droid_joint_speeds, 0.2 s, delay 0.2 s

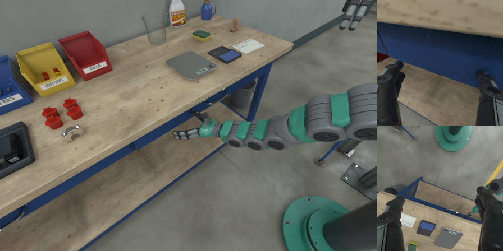R joints 5 1 2 20 -5 32 -89, 455 -279 427, 0 0 -100, 13 99 0, 126, tips 0 -75 146, 12 74 147, -12 74 147. L joints -48 23 26 18 -10 -15 79, 914 -39 44, 96 -16 -24, -17 -99 0, 126, tips 0 75 145, 12 -74 147, -12 -74 146. Camera 697 451 649, 25 -60 -76, -94 -33 -5

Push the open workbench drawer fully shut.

[0.00, 0.00, 0.00, 0.00, 0.00, 0.00, 0.00, 0.00, 0.000, 0.000, 0.000, 0.000, 0.000, 0.000, 0.000, 0.000, 0.000, -0.01, 0.00, -0.01, -0.01, 0.02, 0.01, 0.01, 0.00, 0.000, 0.000, 0.000, 0.000, 0.000, 0.000, 0.000, 0.000, 0.000]
